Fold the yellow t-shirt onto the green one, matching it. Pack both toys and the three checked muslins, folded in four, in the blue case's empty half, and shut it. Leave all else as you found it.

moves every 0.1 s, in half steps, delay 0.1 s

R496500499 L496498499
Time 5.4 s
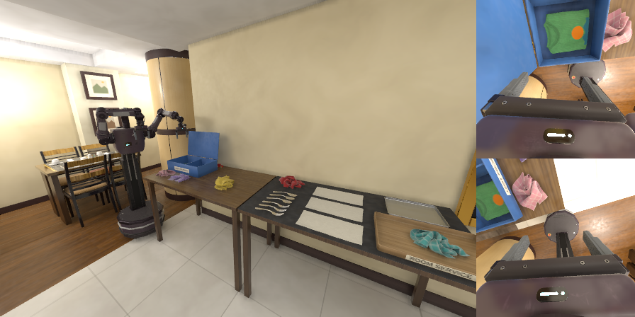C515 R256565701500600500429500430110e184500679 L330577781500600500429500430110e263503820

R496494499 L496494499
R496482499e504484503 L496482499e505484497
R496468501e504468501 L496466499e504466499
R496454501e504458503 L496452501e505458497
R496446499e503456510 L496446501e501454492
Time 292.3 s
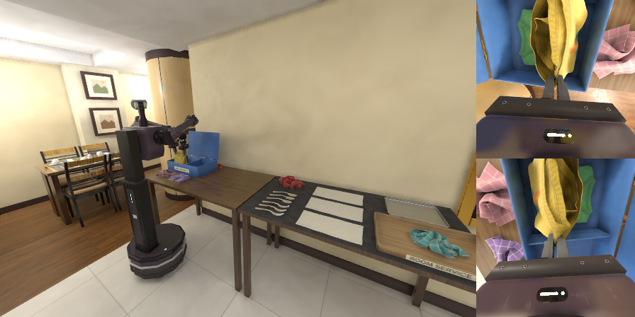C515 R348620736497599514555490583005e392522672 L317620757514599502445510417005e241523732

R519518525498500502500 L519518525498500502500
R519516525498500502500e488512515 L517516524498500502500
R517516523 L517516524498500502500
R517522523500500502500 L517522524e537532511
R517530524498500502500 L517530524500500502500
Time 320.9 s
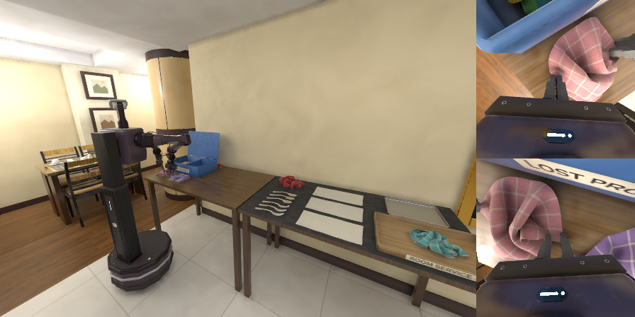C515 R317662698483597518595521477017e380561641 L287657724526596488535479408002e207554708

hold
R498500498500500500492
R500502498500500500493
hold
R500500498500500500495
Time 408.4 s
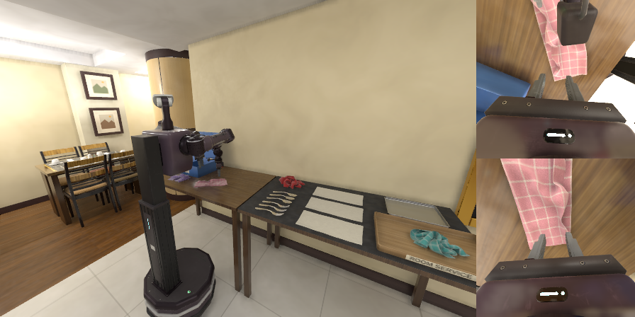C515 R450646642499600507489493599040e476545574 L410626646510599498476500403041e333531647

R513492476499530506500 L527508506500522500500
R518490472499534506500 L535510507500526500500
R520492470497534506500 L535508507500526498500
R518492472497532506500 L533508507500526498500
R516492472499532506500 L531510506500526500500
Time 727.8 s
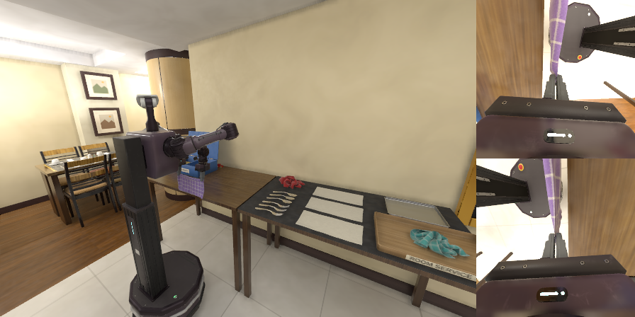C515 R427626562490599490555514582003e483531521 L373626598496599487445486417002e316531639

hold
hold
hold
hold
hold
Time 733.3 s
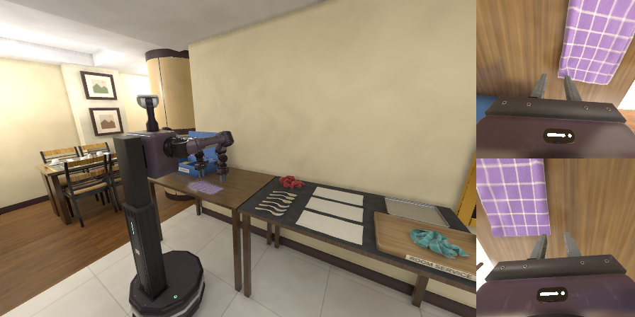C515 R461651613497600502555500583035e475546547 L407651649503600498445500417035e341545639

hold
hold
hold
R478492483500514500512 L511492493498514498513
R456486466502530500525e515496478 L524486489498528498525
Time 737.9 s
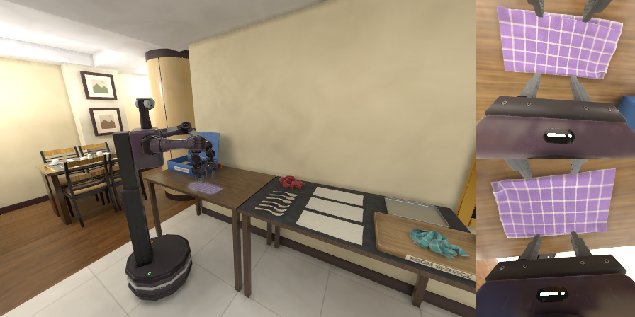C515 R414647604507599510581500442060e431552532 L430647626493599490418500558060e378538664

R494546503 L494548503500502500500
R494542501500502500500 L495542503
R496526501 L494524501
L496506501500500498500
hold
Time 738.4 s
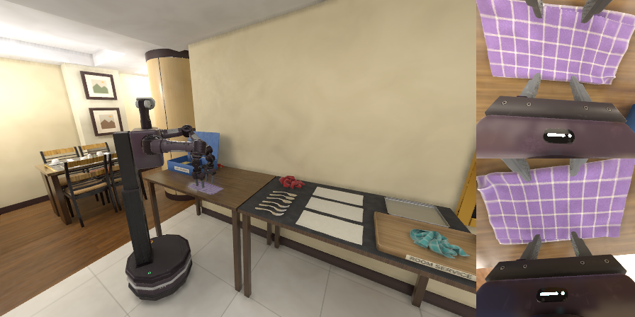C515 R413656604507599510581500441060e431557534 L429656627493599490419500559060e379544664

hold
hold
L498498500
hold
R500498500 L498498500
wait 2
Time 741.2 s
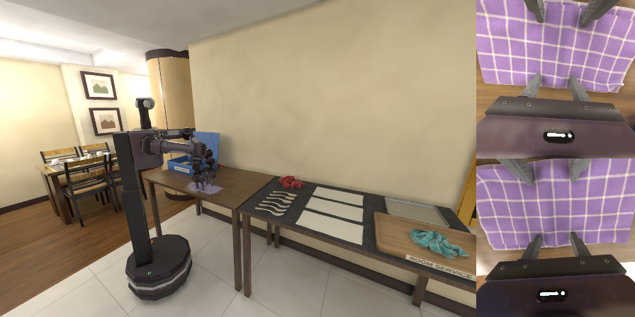C515 R413663605507599510581500441058e430561536 L428663625493599490419500559058e379551663

hold
hold
R498502500500500500495 L498502500500500500494
hold
hold
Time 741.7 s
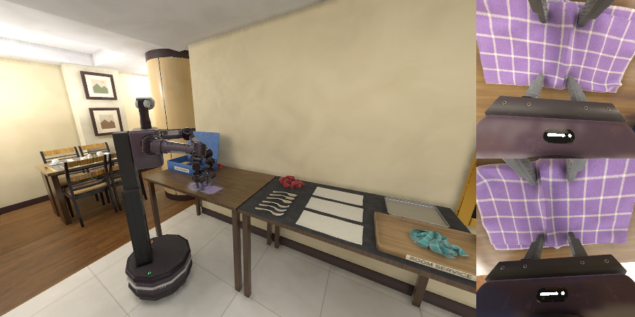C515 R413663605507599510581500441049e430561536 L429663625493599490419500558048e379551663

hold
R498502500500500500495 L496502501500500500497
hold
hold
R498502498500500500496 L498502500500500500494
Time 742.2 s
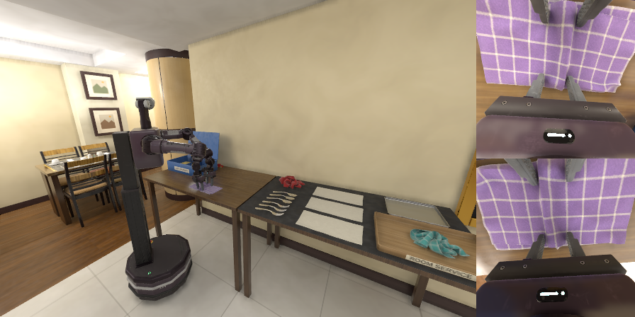C515 R413663605507599510581500441045e430561536 L428663625493599490419500558046e379550663

hold
hold
hold
R498502500500500500495 L496502501500500500497
hold
hold
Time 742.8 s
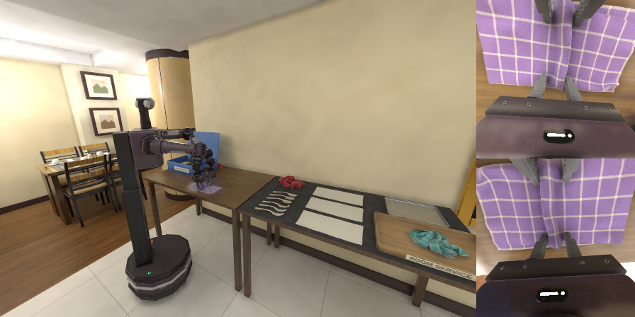C515 R413663605507599510581500441036e430561535 L428663625493599490419500558037e379550663

R498502500500500500495 L498502500500500500494
hold
hold
hold
R498502498500500500496 L496500499500500500496
hold
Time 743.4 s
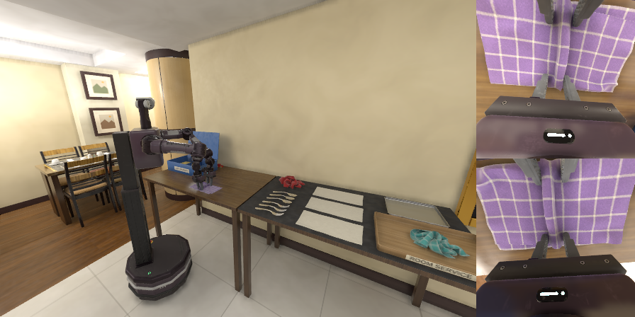C515 R413663605507599510581500441027e430561535 L428663625493599490419500558027e379550663

L498502502
R498502500498500500495 L498502502498500500495
hold
R498502500500500500500 L498502500500500500500
hold
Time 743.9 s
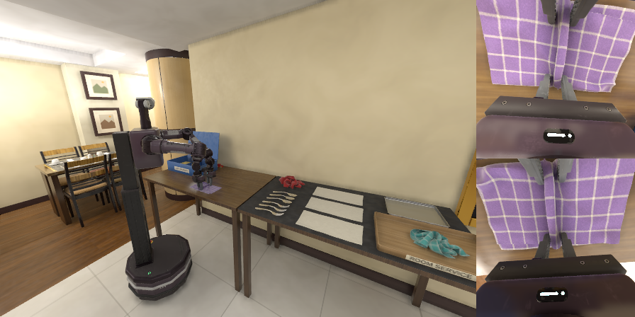C515 R413663605507599509581499441022e430561536 L428663625493599490419500558022e379551663

R496502499500500500496 L498502500500500500496
hold
hold
hold
R498502498500500500495 L498502502500500500494
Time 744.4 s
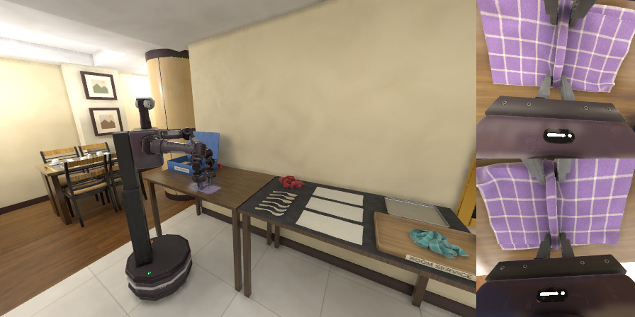C515 R413663605507599510581500441019e430561536 L428663625493599490419500558019e379551663

hold
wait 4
R498502500500500500493 L496502501500500500494
R498502500500500500493e499498506 L496502501500500500494
R498502498500500500493e499496506 L498502502500500500494
hold
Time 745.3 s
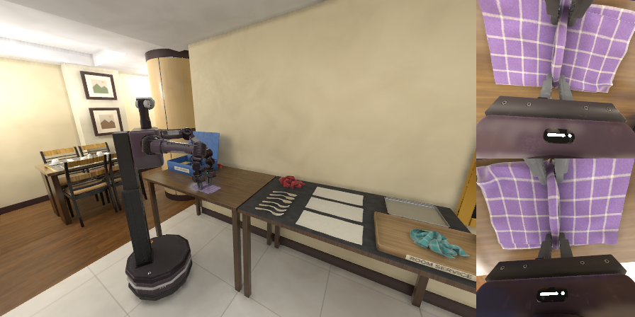C515 R413663605507599510581500441015e430560536 L428663625493599490419500558005e379551664

hold
hold
hold
L498502502500500500495
R498502500500500500494
R498502500500500500494
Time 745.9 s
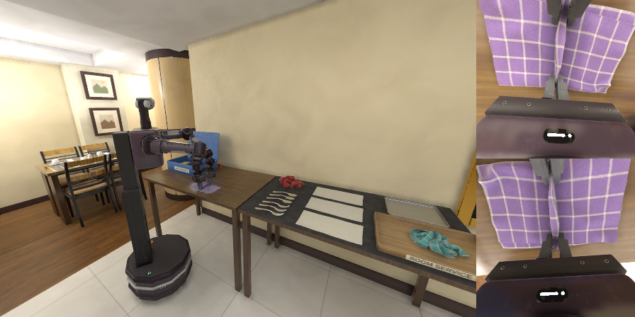C515 R413663605507599510581500441012e430560536 L428663625493599490419500558004e379551664

R498502500498500500494
hold
R498502498500500500500
hold
hold
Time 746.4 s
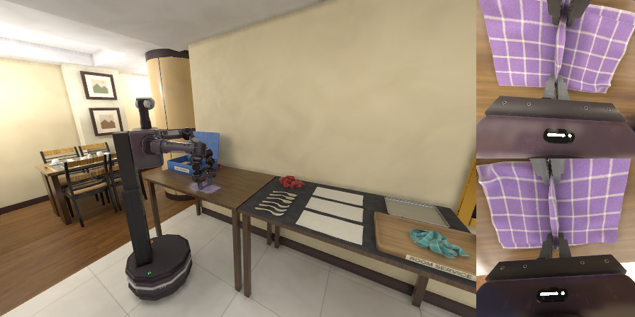C515 R413663605507599510581500441011e430560536 L428663625493599490419500558004e379551664

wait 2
R498492498 L498490502
R498482498 L498480502
R496474499 L498474500
R496472499 L496472499
R498474500 L498472500
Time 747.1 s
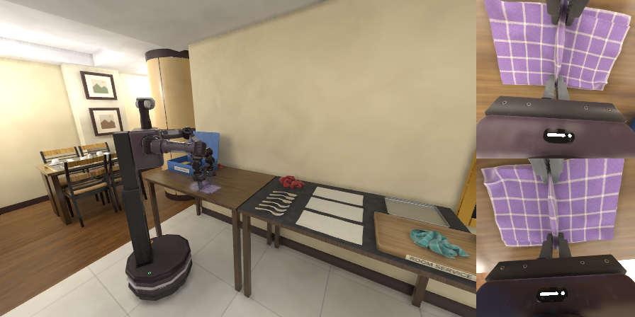C515 R413659605507599510581500441011e431558535 L428659625493599490419500558004e378547665

R498476500 L498476500
R498486500 L498486502
R498494500 L498494502
hold
L498498500
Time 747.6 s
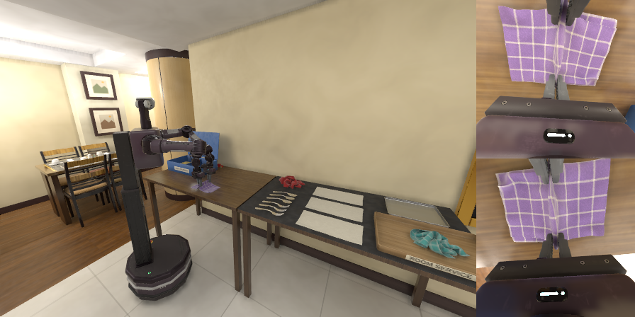C515 R413655605507599510581500441011e431556534 L428655625493599490419500558004e378545666

hold
R498496500 L498494500
R498474500 L498472500
R498448500 L498448500
R496438499e502464498 L496438499
R496438499e500462498 L496438501e496484501
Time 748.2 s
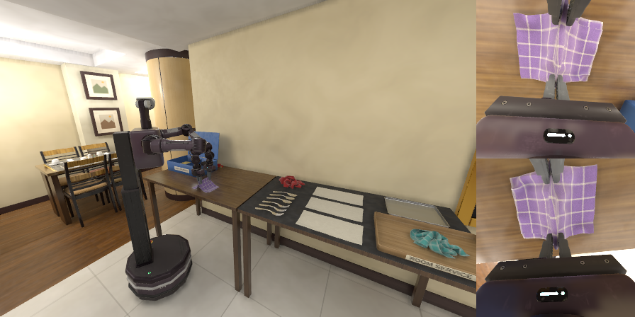C515 R413645605507599510581500441011e431551533 L428645625493599490419500558004e376540667

R498438500e499466496 L498438502e492460499
R498438500e496454499 L496438501500500500500
R498438500e494444499 L498436500
R498440500498498500500e494452497 L496440499500498500500
R502450502498486500500e492456497 L491452507500488500500
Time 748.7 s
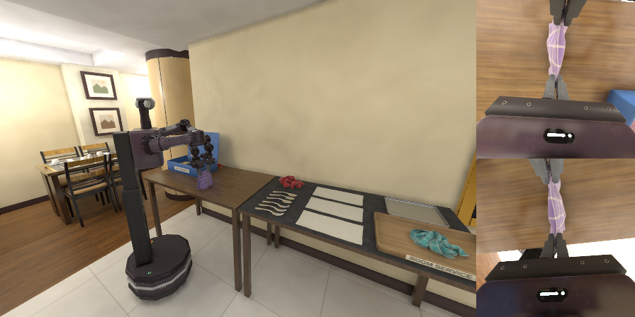C515 R413628605508599510581499442005e430538532 L428628625493599490418500558004e373529669

R507462505500476500500e491458493 L488462515500476500500
R509468505500472502500e493470489 L486468516500470500500
R512468504500470502500e493478489 L486468516500470500500
R512466504500468500500 L484466516500470500500
R510466503500470498500 L484466516500470500500
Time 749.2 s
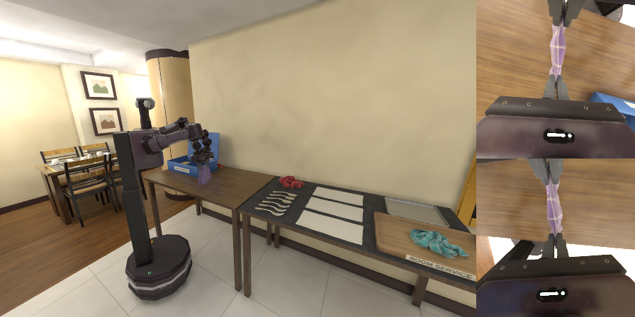C515 R416619606504599511594500466005e428529529 L425619630496599488406501534004e367525676

R509466505500470500500 L484468514500470502500
R511468508500470500500 L484468512500470502500
R511468510500470500500 L482468512500470500500
R511466510500470500500 L485466510500470500500
R509466509500470500500e493478505 L485466510500470500500
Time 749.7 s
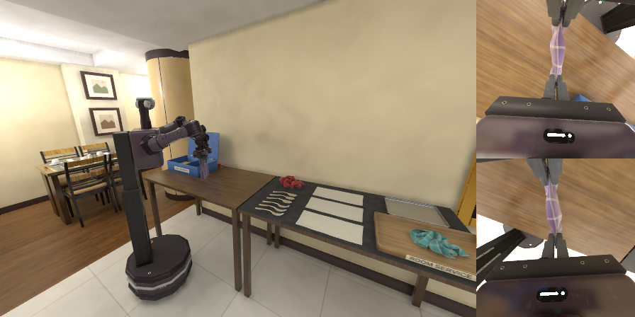C515 R420610608500599512600500494005e426525528 L421610633499599488400500506004e361523682

R511468508500470500500e487468506 L483466510500470500500e481480509
R511468510500470500500e485462510 L483468510500470500500e477472505
R511466512500472498500e486470512 L483468506500470500500e481480506
R510466514500470498500e490478515 L485466506500470500500e483488508
R511468512500470500500e490482515 L485468506500470502500e481482504
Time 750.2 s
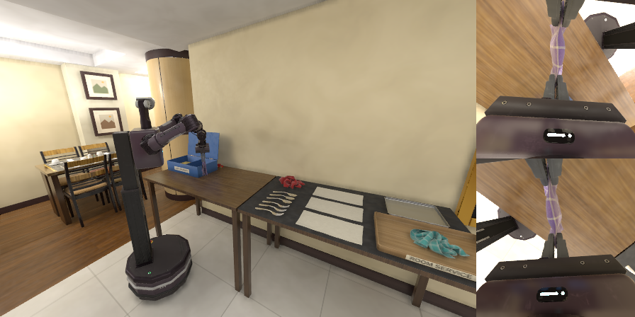C515 R423600611498599512597500524005e422517530 L417601636503599488403501477004e354518686

R511468512500470500500 L485468506500468502500e480476499
R511470512500472500500 L485468504500472500500e482482502
R505480507500484500500 L490480503500484500500e490492503
L494494501500494500500
hold
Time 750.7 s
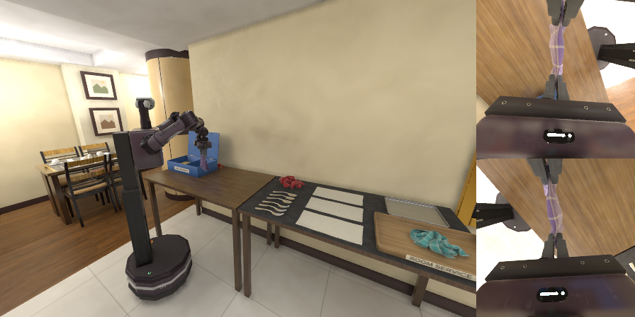C515 R426595614495599511591500542005e420513532 L415595637505599489409500458004e349514686

hold
hold
hold
R497498495 L496498497
R497500495
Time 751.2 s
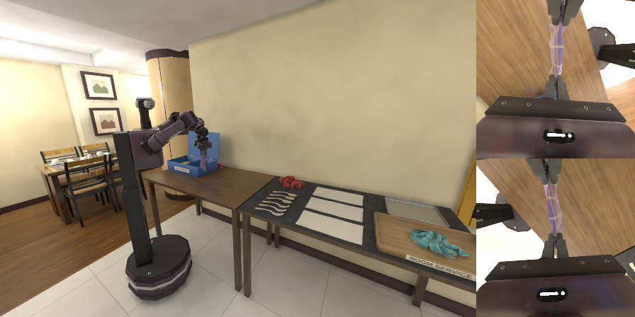C515 R426595614495599511591500541005e420513532 L415595637505599488409500458004e349514687

hold
hold
hold
B501501503
B502504512
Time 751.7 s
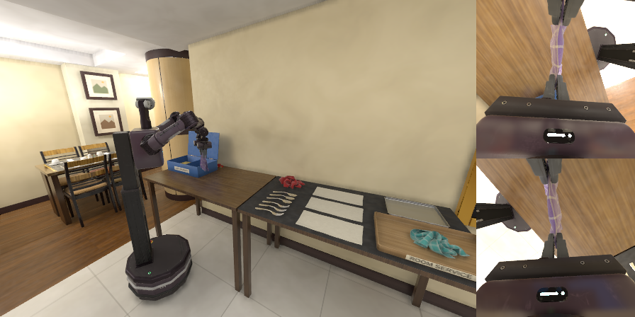C515 R426595614495599511591500542005e421513533 L415595637505599489409500458004e349514687

B504509525
B506514538
B508519550
B510522560
B511525566
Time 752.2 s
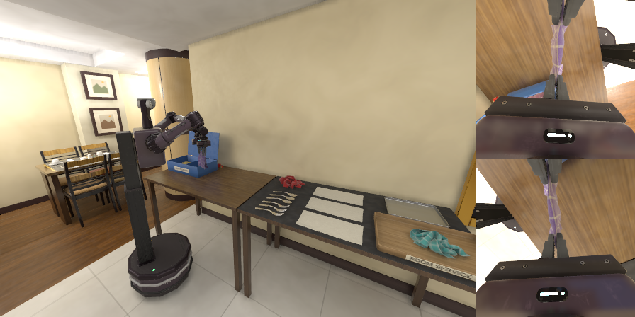C515 R416595644493599510582500558005e426513559 L401595665507599490419500442004e331514700

B511526570
L497498495 B511527572
B511526570
B510524565
B509522559
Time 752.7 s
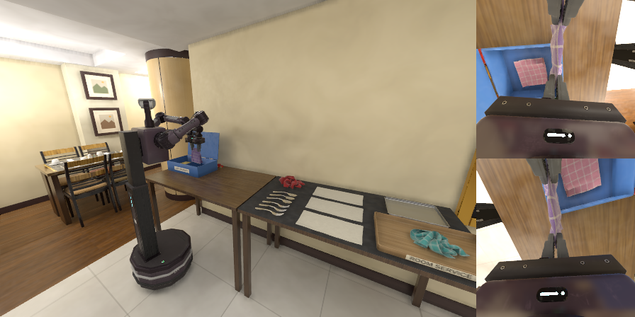C515 R396595681491599508565500576005e425513604 L376595697510599492435500424004e296514715

B508519550
R501498494 B506514538
B504509525
B502504511
hold
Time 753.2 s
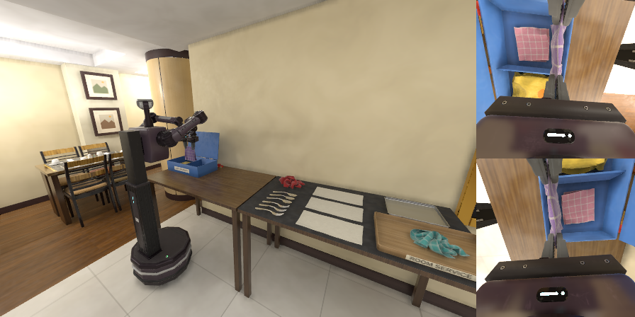C515 R381595697490599506555500584005e421513625 L359595711511599493445500416004e278514718

hold
hold
hold
hold
hold
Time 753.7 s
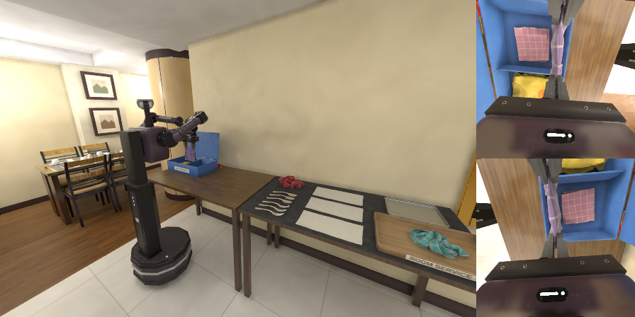C515 R382595697490599507555500583005e421513625 L360595711510599493445500416004e278514718

hold
hold
hold
R501534496 L501534496
R503570494 L503570494
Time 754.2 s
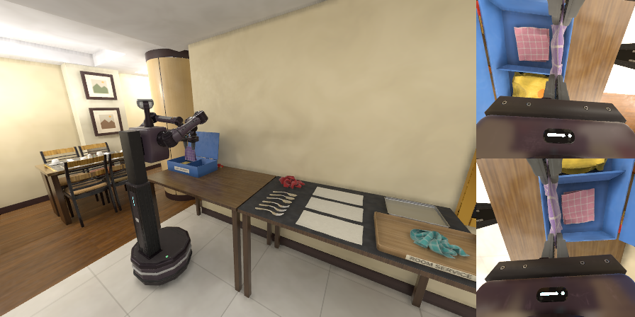C515 R382598696490599507555500583005e421515626 L360598710510599493445500416004e279515719

R505584493 L505582495
R505580493 L505580495
R503580490e510536514 L503580492e525534511
R501576490e506534515 L501576490502500500500
R497558490e504528513 L497558490
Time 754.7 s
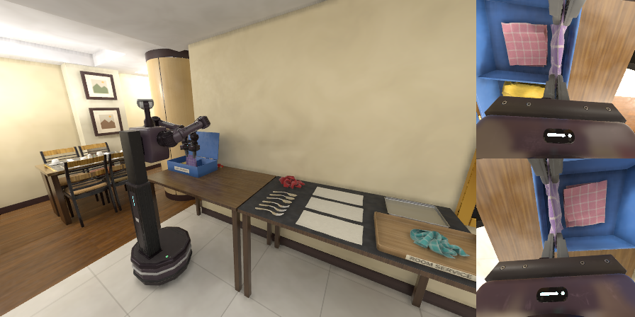C515 R383621695490599506555500583005e425525630 L361621709510599493445500417004e285525723

R494542487e505522509 L493540489
R492534487e503520508 L492534487
R493532489e501518508 L491532489
R502524502 L501524504
R512514518 L510514517
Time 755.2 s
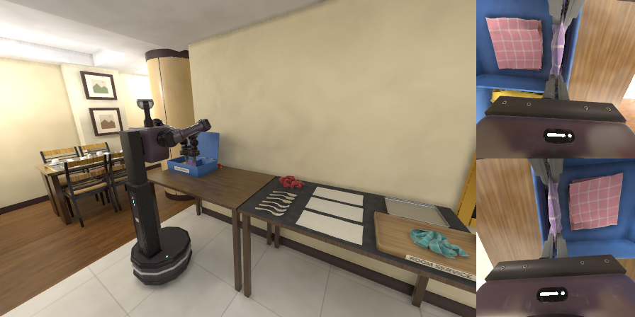C515 R382631693490599507555500583005e425530632 L360631708510599494445500417004e287531724

R515510524 L515510524
R517512524 L517512524
R519516527 L517516526
R518520529 L518518529
R520520529 L520520531
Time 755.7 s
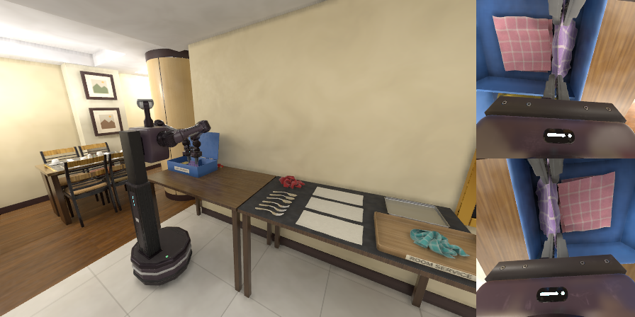C515 R387636701490599506555500583005e423534636 L366635715510599493445500417004e291534724

R520522531 L520524531
R523528535 L521528535
R525532538 L525532538
R525534540e478526531 L527534540
R525534540502500500500e473524533 L525534540
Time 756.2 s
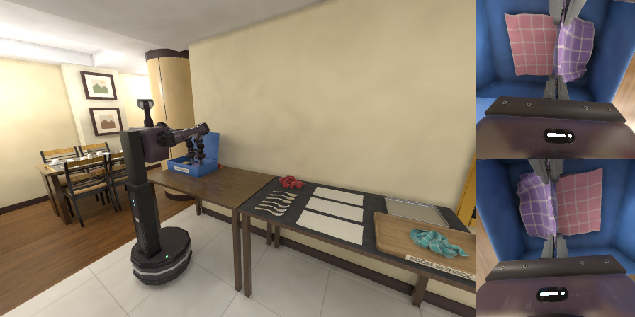C515 R394644712490599506555500583005e419540643 L373644726509599493445500417004e299540722

R522530533 L522530533
R517524526 L517524526
R515520522 L515520522
R513520520 L513520520
R508512513 L508512513
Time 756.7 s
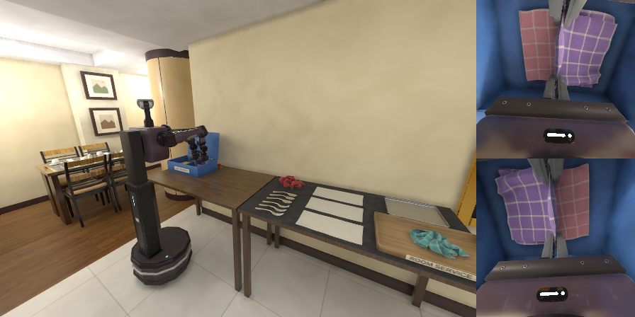C515 R400652720490599507555500583005e414545649 L378652734510599493445500417004e307547720

hold
hold
hold
hold
hold
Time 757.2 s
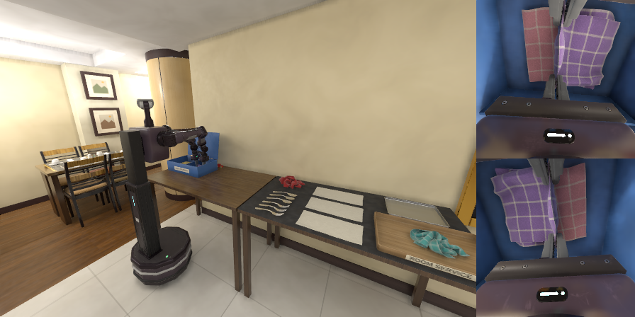C515 R400652720490599507555500583005e414546649 L379652735510599494445500417004e307547720

L498500500
R498498500
hold
hold
hold
R504504503 L501504504
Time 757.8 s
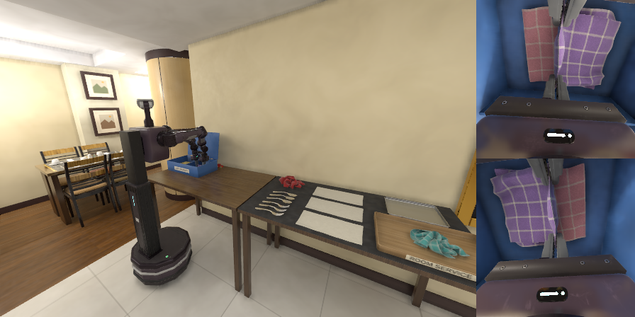C515 R400652721490599507555500583005e413546649 L379652735510599494445500417004e307547720

R505510507 L505508509
R507512509 L505510509
R507512509 L505510511
R507510511e484526514 L507512511
R507510511e482530512 L507512511
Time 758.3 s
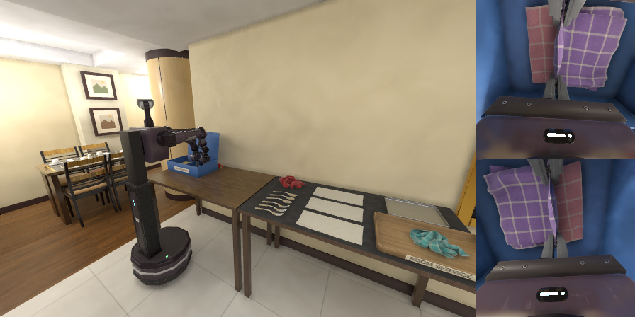C515 R402655724490599507555500583005e411550651 L380655738510599493445500417004e311550718

R503508505 L503506505
L500502500
hold
hold
R504500503504500499500 L500500502503500496500
